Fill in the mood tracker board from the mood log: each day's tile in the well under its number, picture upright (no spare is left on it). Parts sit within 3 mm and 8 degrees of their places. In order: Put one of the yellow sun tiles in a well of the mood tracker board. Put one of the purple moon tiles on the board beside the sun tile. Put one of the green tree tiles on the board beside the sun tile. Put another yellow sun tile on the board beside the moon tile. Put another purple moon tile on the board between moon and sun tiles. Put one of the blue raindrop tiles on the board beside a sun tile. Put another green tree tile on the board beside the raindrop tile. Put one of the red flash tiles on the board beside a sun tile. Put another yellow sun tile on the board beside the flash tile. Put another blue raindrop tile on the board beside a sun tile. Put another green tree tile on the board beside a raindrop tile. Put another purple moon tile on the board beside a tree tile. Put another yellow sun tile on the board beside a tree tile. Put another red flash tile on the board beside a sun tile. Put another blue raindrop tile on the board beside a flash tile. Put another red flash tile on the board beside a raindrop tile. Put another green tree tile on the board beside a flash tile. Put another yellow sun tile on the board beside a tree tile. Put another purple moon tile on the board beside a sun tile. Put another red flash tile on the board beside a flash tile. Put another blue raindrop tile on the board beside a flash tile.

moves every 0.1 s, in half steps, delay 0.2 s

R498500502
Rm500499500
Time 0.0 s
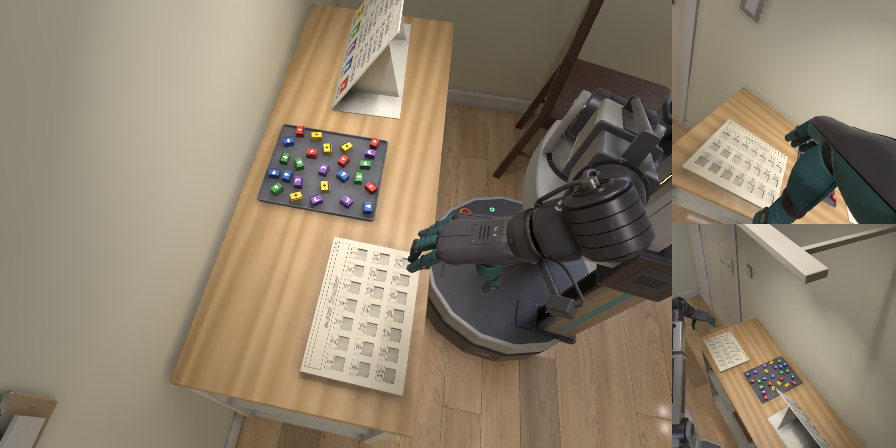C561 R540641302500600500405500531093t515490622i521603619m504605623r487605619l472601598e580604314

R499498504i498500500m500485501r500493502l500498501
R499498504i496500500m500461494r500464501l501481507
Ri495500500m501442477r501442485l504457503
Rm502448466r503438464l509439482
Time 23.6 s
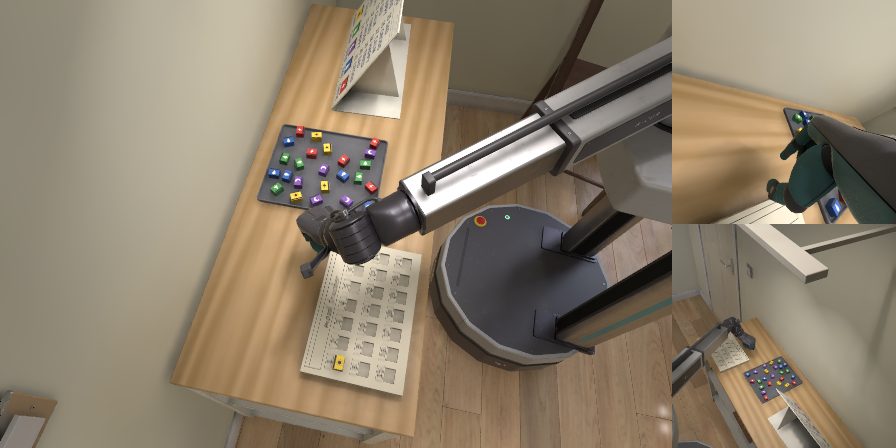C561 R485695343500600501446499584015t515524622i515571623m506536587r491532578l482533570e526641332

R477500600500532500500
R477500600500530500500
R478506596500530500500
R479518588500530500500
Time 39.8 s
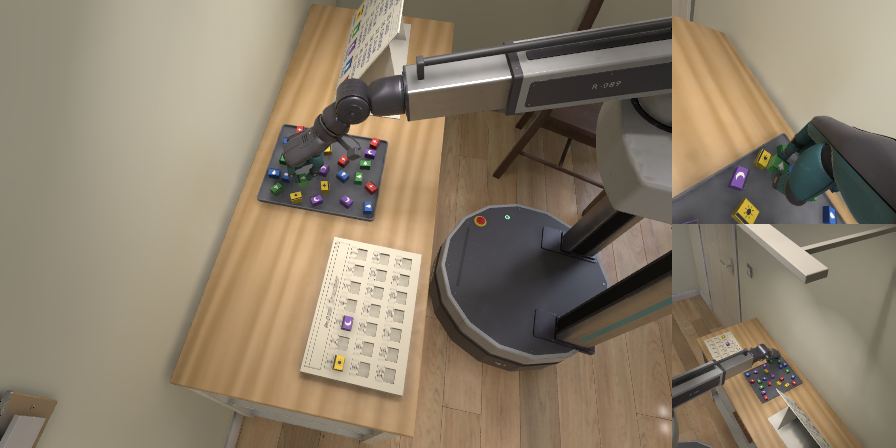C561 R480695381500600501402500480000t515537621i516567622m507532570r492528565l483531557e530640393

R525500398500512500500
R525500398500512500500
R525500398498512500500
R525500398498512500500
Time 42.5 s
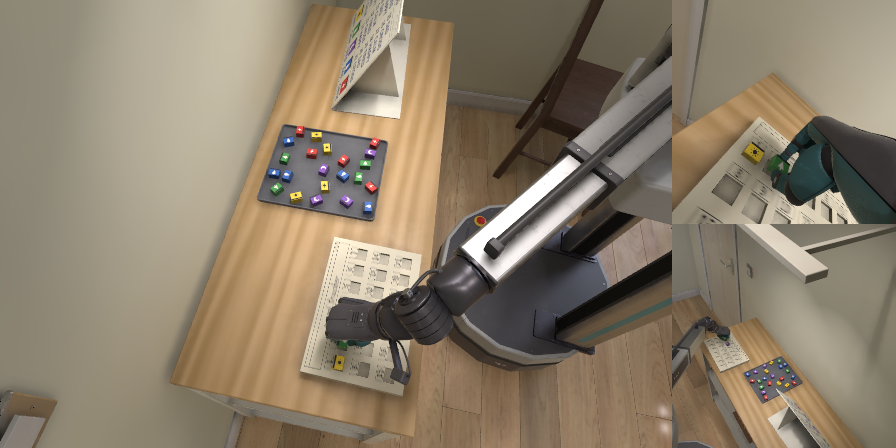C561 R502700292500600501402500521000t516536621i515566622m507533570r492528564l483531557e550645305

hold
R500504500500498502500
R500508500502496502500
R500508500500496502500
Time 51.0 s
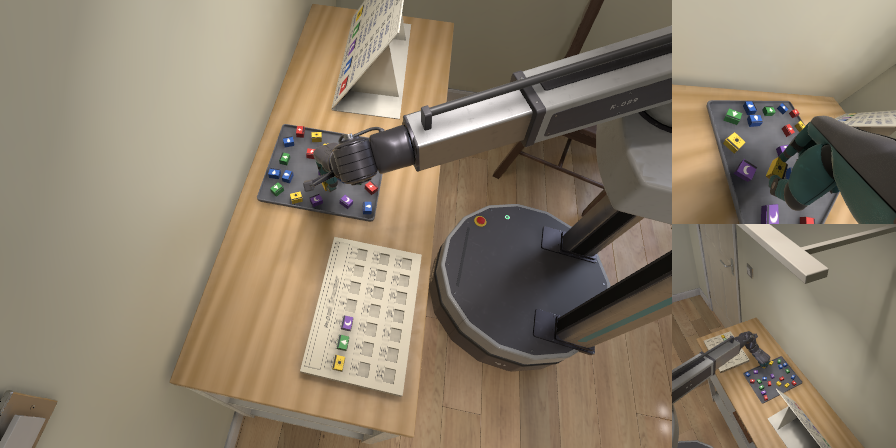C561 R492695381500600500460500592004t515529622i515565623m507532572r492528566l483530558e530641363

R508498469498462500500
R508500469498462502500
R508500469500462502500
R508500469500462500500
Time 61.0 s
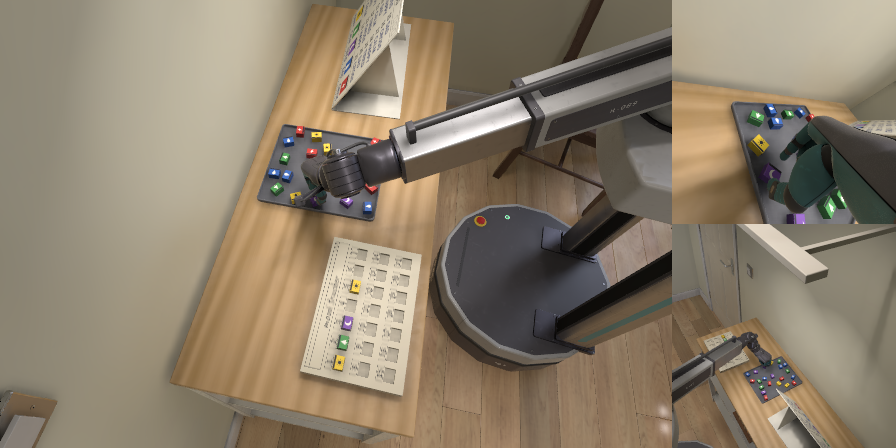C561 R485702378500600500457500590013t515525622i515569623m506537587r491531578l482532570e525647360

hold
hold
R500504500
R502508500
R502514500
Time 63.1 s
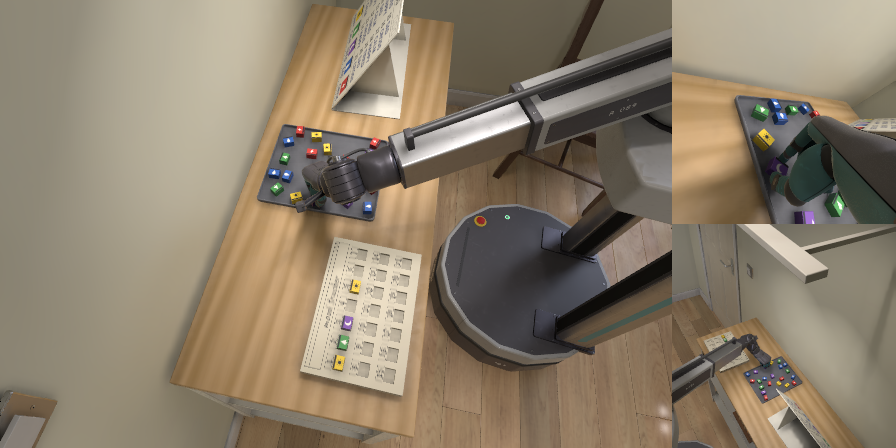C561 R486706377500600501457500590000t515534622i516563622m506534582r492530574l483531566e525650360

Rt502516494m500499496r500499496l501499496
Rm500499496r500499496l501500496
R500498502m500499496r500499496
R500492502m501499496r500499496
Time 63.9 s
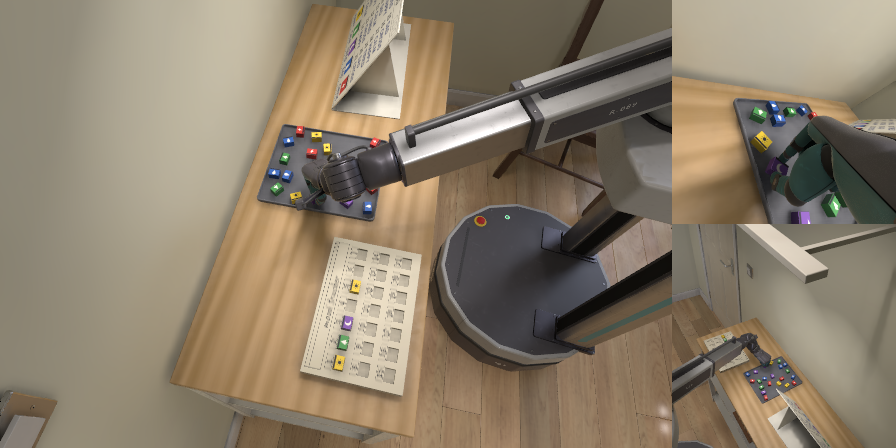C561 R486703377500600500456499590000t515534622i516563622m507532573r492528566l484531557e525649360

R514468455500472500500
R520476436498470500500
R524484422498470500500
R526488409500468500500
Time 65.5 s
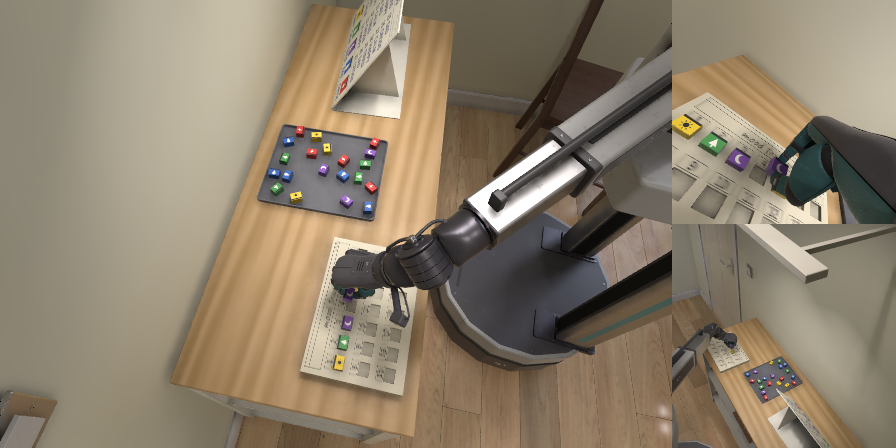C561 R505698313500600502404499527000t515534622i516563622m507532570r492528564l483530556e553643323

R498506498
R500502502498500500500
R500500502
hold
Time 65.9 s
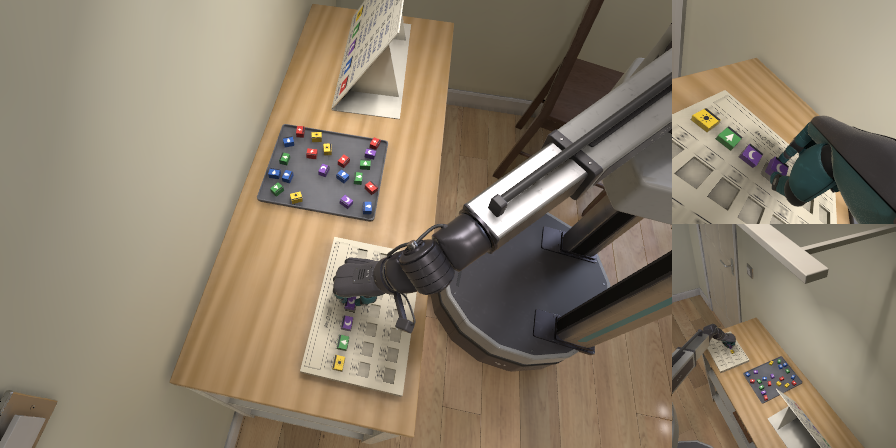C561 R506700311500600502402500521000t515534622i516563622m507532570r492528564l483530556e554645322

hold
R500504502498502500500
R502506502498506500500
R500508502
R500508502t502512496i501490498
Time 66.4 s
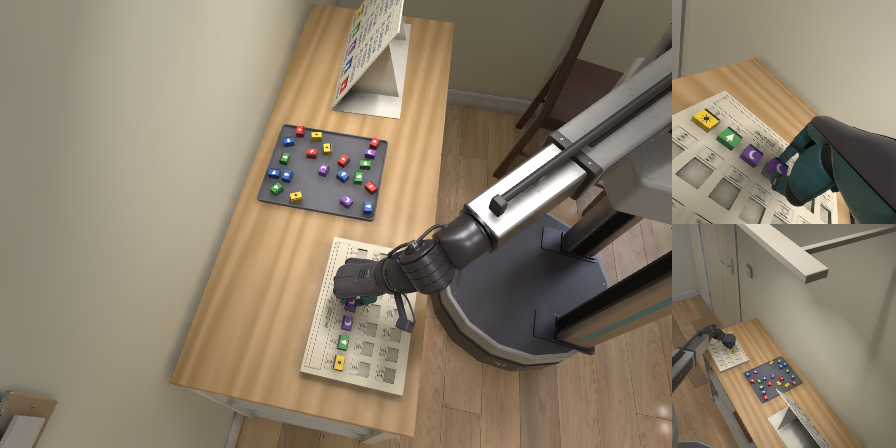C561 R506701311500600501402500522000t515534622i516563622m507532570r492528564l483530556e554645322

R500510502t501504499i501497500r500500499
R500510502t500499500i500501500r500500501
Rr499500500
Rr500500499
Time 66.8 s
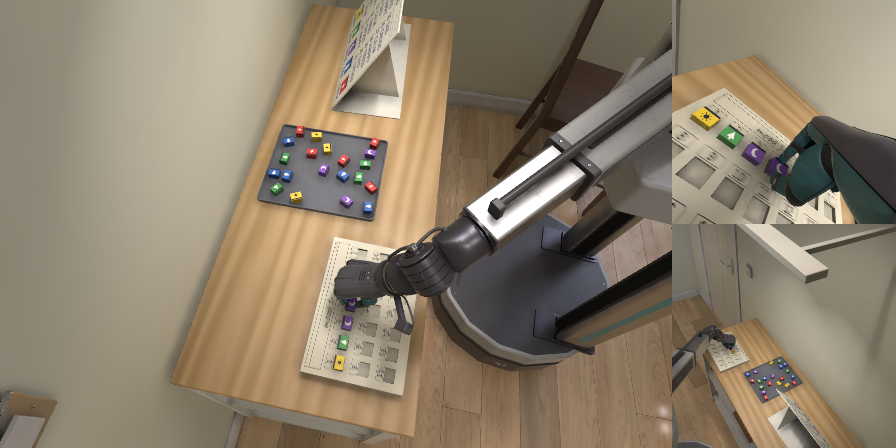C561 R506702311500600501403500524000t516533622i516563622m507532570r492528564l483530556e554646322

Rt500500499i500501500r500500499
Rt500497499i500503500
Rt500492499i499507500m500500504r500500503l500500502
Rt500489500i499510500m499501506r500500505l499500508
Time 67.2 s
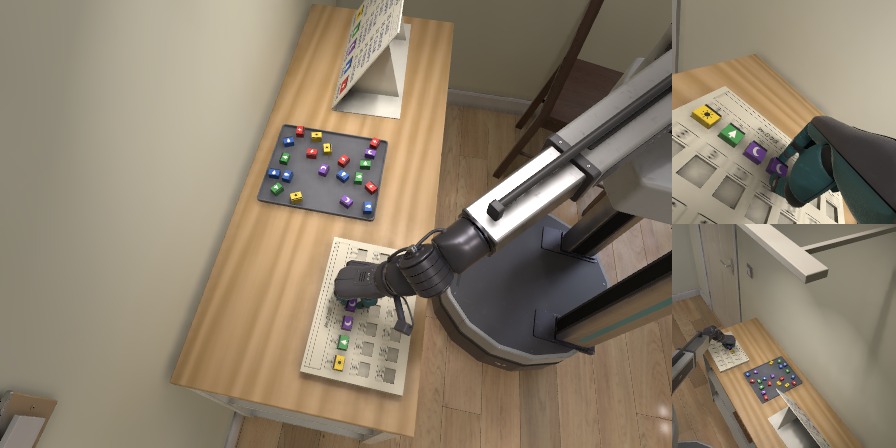C561 R506703311500600501403500524003t515532622i516565623m507532570r492528565l483530556e554647322

Rt500492501i500506500m499502512r499502508l499500507
Rm499502510r499501506l499502510
R498498502m500501505
R498490502m500501503r500501503l500501505
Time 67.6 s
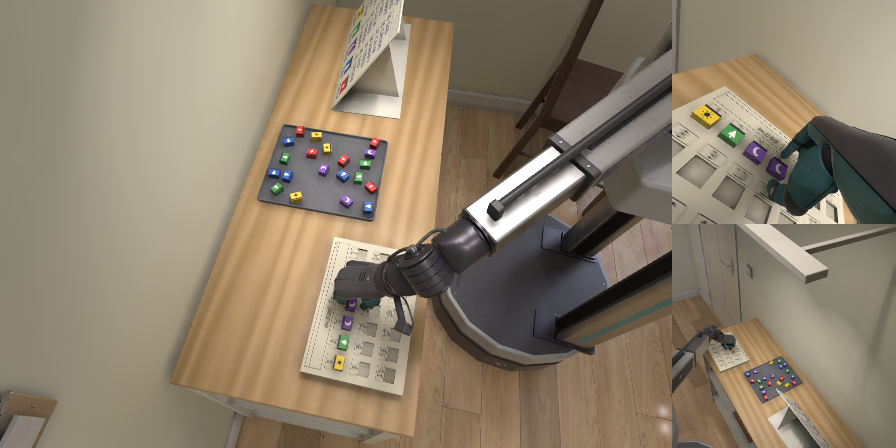C561 R506703311500600501403500524016t515522622i515574623m507533576r492528570l483530562e554647322

R499480504m500501503r500501503l500501504
R499476508498496500500l500501502
R498474516498488500500t500504500i500499500m500502504r499501502l500501502
R498476532500480500500t500502499
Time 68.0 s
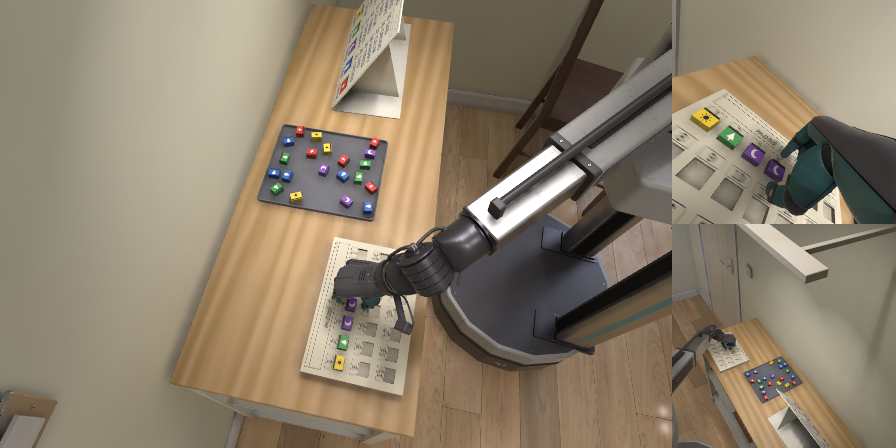C561 R506701311500600501403500524018t515521622i515574623m507534583r492530576l482532568e554645322

R498480550500474500500t500506499i500495500m500501501r500500499l501500500
R495486568500472500500t500502500i499500500m500501501r500501500l501500501
R493490582500470500500t500499500i500499500
R494496592500470500500t500505499i500494499m500500499r500500499l501500500
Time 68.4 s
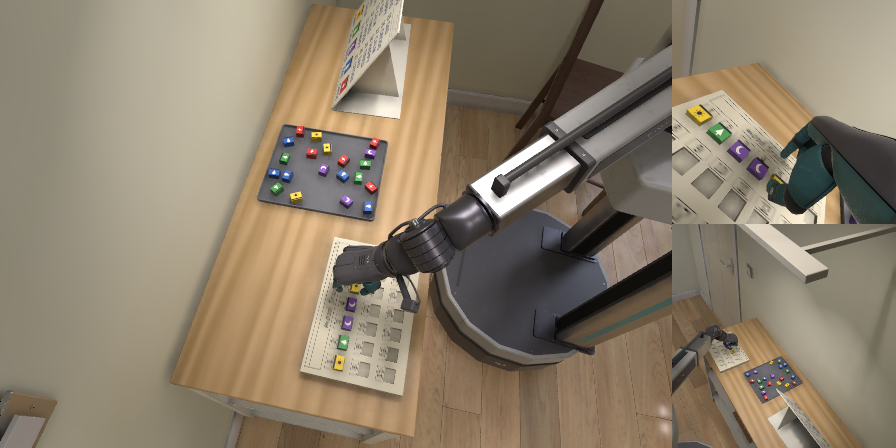C561 R506696318500600500401500510015t515524622i516572623m507536586r491531578l482532570e555641331

R496498596498472500500t500499500i500499500m499500500r500499500l500500501
R495500598498472500500t500505499i500495500m500499499r500499499l501500500
R493500600500472500500t501509498i501492499m500498496r500499496l501499497
R493498600500472500500t500498500i500501500m500500501r500500499l500500501
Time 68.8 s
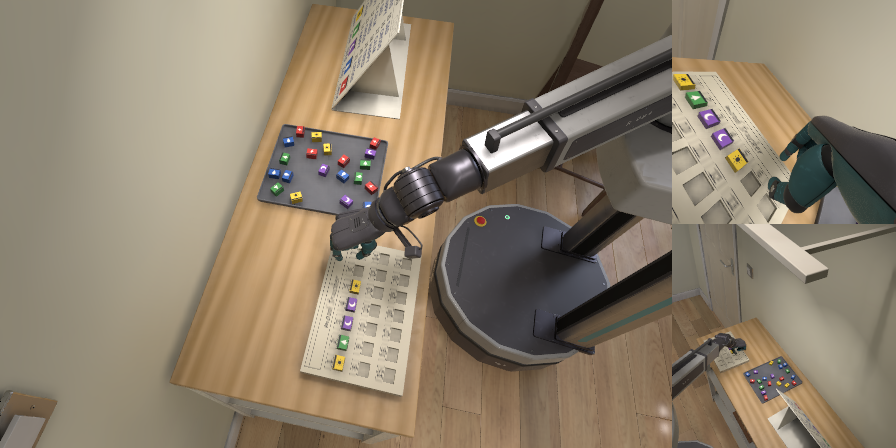C561 R505695336500600500401500488010t515527621i515568623m506536586r491531578l482532570e555640352

R495498598500470500500
R495500598502470500500t499493502r500501502l500501502
R493500598502472500500
R493500600500472500500
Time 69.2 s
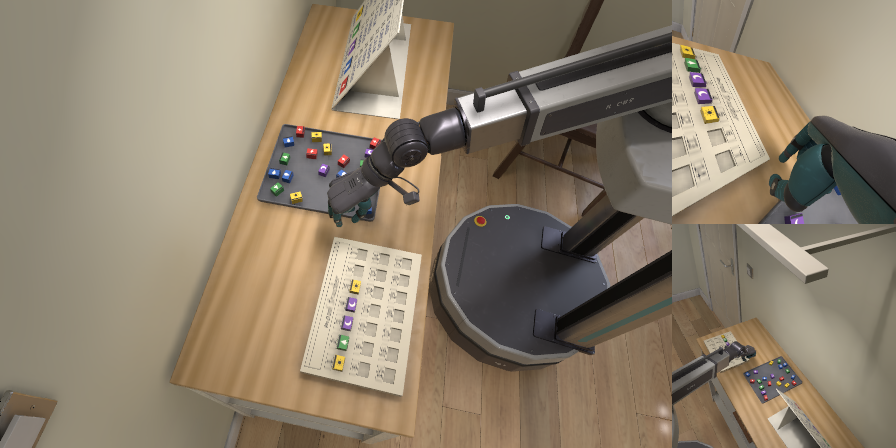C561 R504695358500600500406500467009t515528621i515567623m506536586r491531577l482532570e553639375

R496504596500470500500
R495516588500470500500
R494524578500472498500
R496522564500472498500
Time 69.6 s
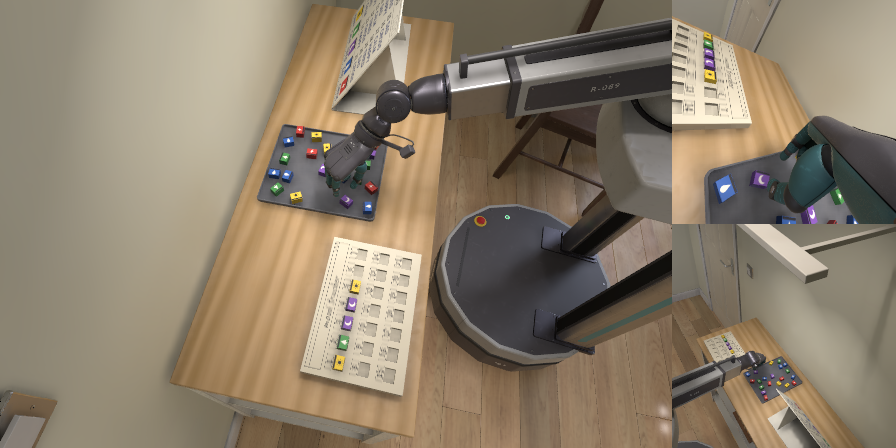C561 R502695379499600500415500447014t515525622i515570623m506536587r491532578l482532570e549640396

R498518550500474500500
R500516534500480500500
R499514522500486500500
R499508510
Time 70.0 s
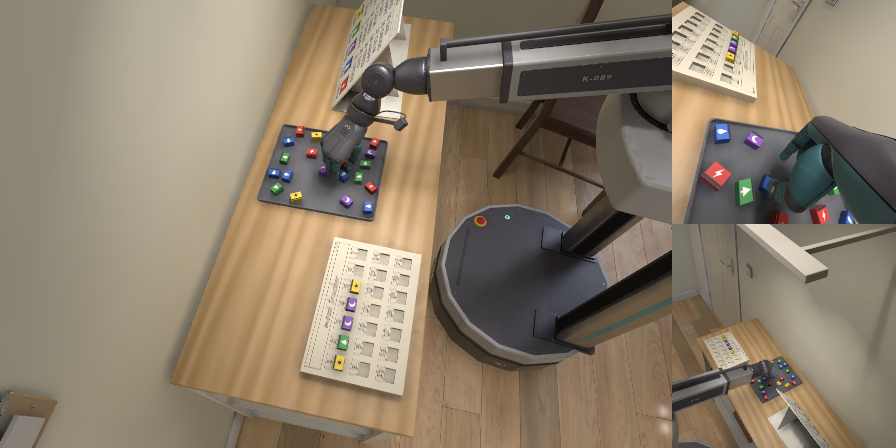C561 R502699392500600500428499430014t515525622i515570623m506536587r491532578l482532570e543644411

R499504506
R499502504502500498500
hold
R500500502500500500500
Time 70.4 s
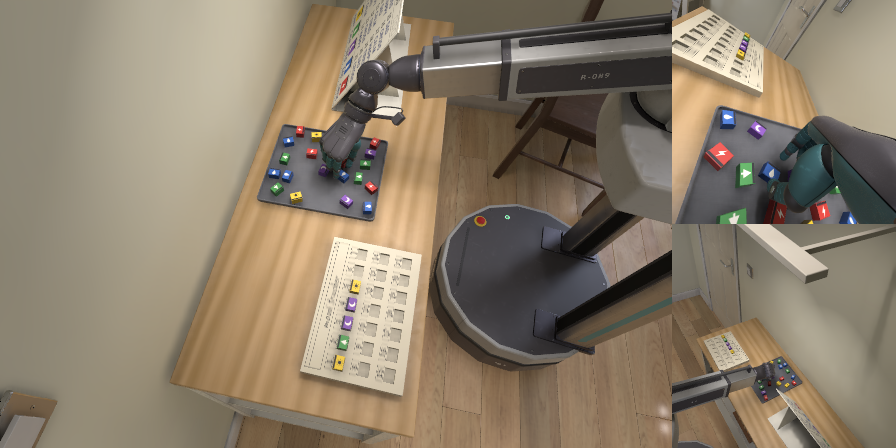C561 R502702395500600500433500426014t515525622i515570623m506536587r491532578l482532570e542646414

hold
hold
R500506500
R500512498500498500500
R498516498
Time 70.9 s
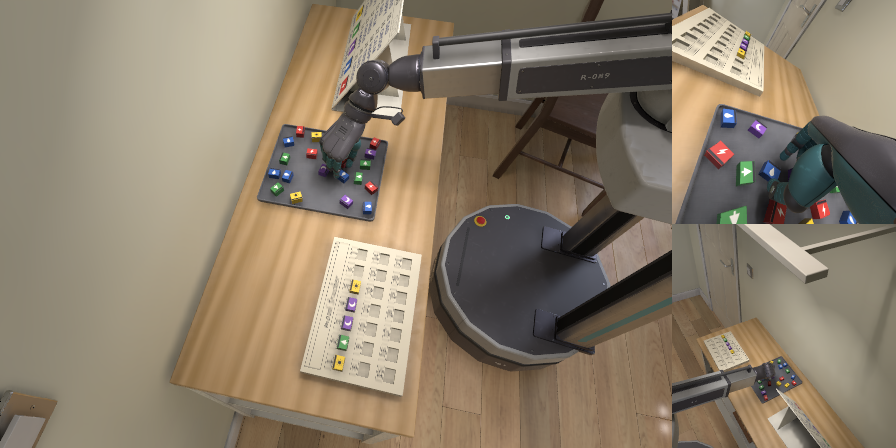C561 R502702396500600500433500426014t515525622i515570623m506536587r491532578l482532570e542646414

R500518500t500504500
R500516502t500507500i500497500
R500510502
Rt500506500i500496500
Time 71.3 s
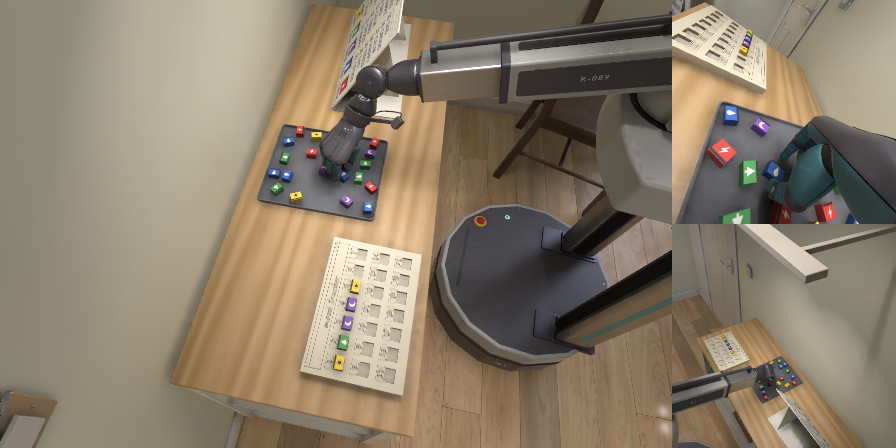C561 R502705395500600500434500425013t515525622i515570623m506536587r491532578l482532570e541649414

Rt500505500i500495500
Rt500505499i501495499
Rt500501499i500499500
Rt501506497i501494499m500499498r500499498l501500499
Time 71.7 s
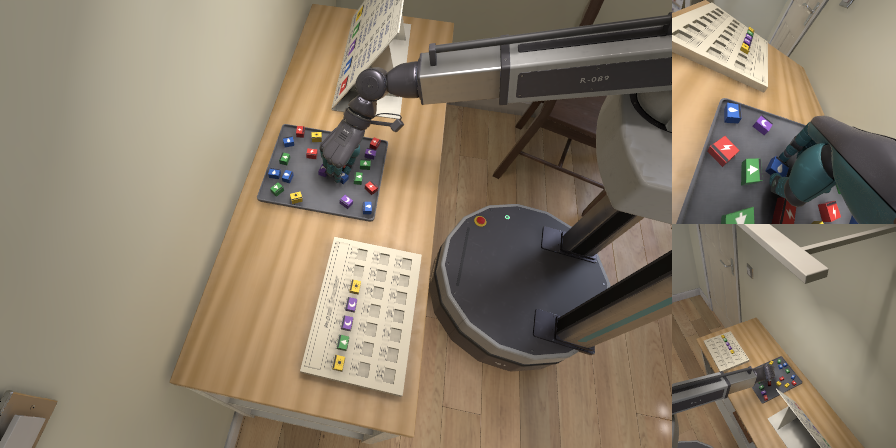C561 R502706395500600500434500425004t515532623i515566623m506536587r491532578l482532570e541650414

Rt501512496i501488498m500498496r500499496l501499496
Rt502515494i503484496m500498496l502499496
R500492502i502485496m500498496r500499496l502499496
R500482502i502484496m500498496r500499496l502500496
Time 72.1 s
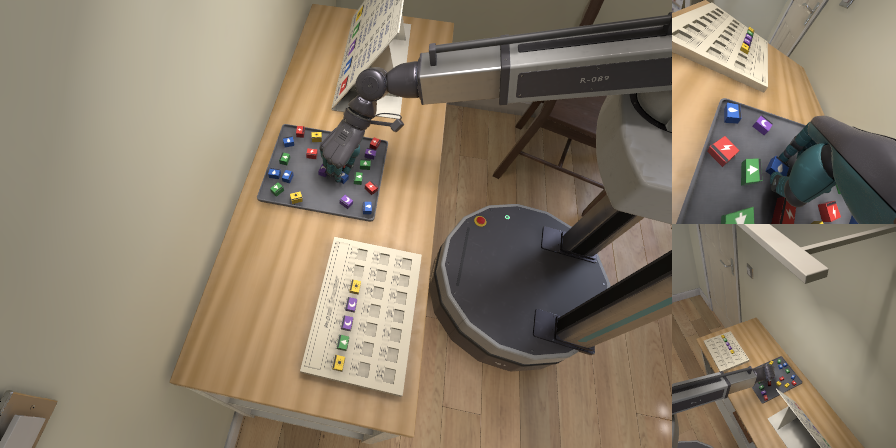C561 R502706395500600500434500425001t515534622i515564623m506535584r492531576l482532568e541650414

R500472498500504500500m501498496r500499496l501499496
R501468490500512500500m501499496r500499496l501499496
R503466474500522500500m500499496r500499496l501499496
R506468456500532500500m500499496r500499496
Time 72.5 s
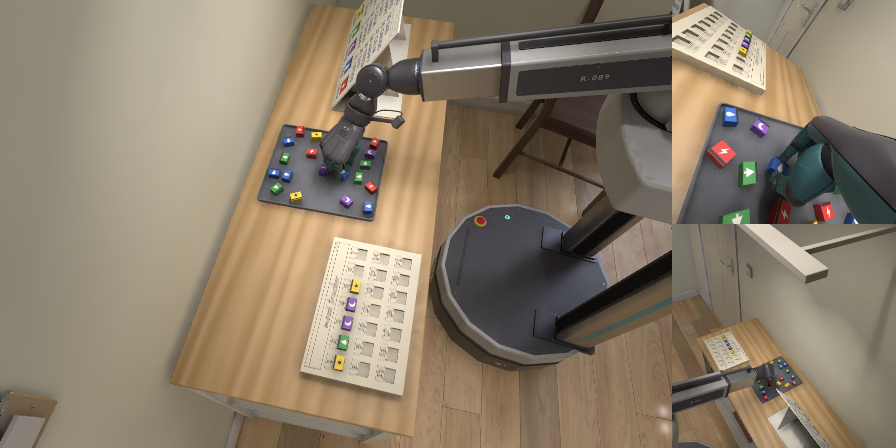C561 R502703395500600501433500426000t515534621i515564622m506533580r492530573l484531563e542647414

R508476439500536500500m500499496r500499496l500500498
R510482423500536500500m500499496r500499496
R511486413500536502500
R512490407500536502500m500500497r500500496l500501499
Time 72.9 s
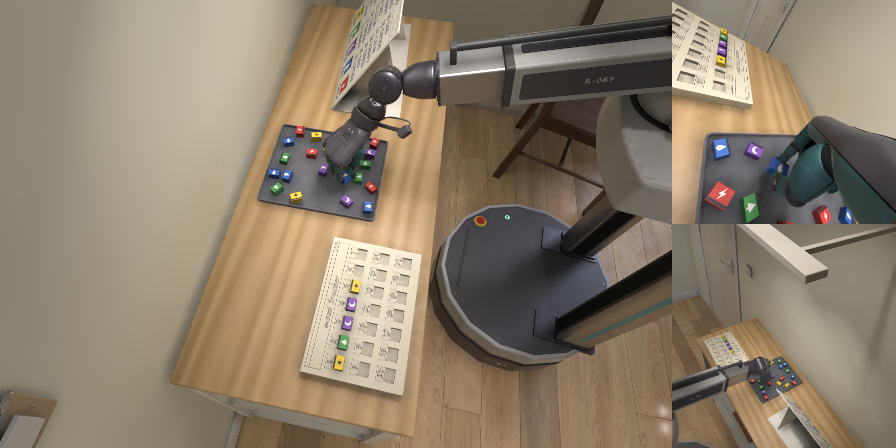C561 R503696385500600501418501442000t515534621i515564622m507532576r492529569l484530559e548641402

R513494403500536500500
R513498403500536500500
R513500403500536502500m500501498r500501497
R512502405498536502500
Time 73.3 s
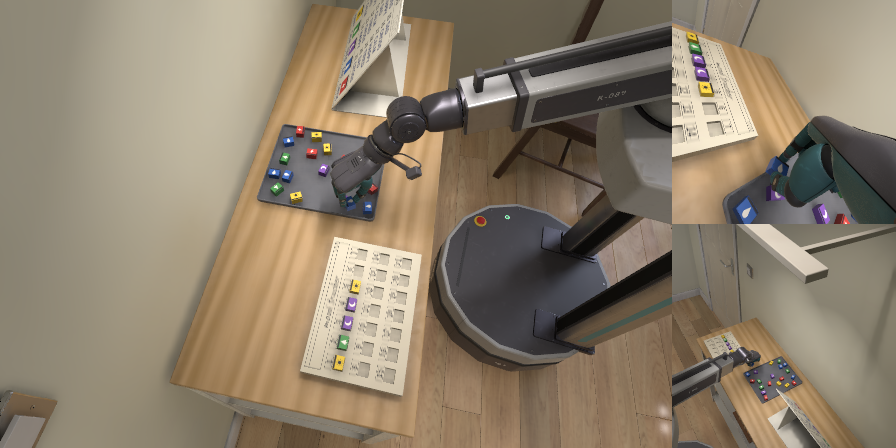C561 R506694365500600501406500466000t515534621i515564622m507532572r492528565l483531557e555639380

R511506413498536500500
R510512423500536500500
R508518437500534500500
R506520450500532500500
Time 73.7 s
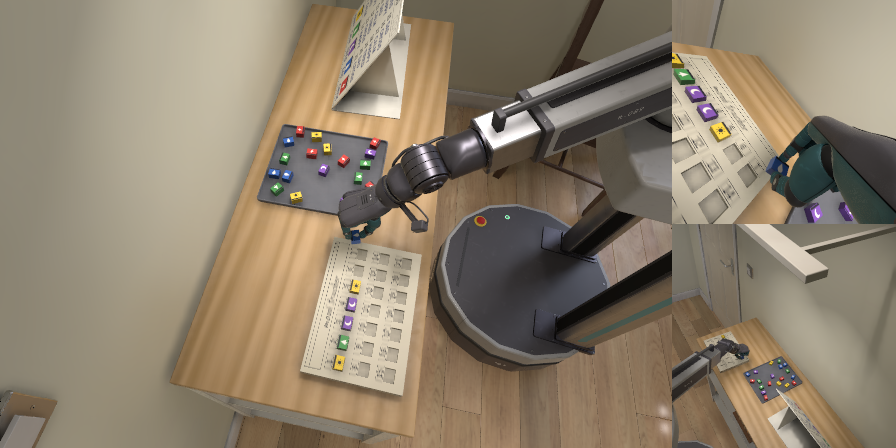C561 R509695344500600501400500493000t515534621i515564622m507533570r492529564l483531557e559639358

R504518468500528500500
R503516480500520500500
R501512490
R498506498498504498500
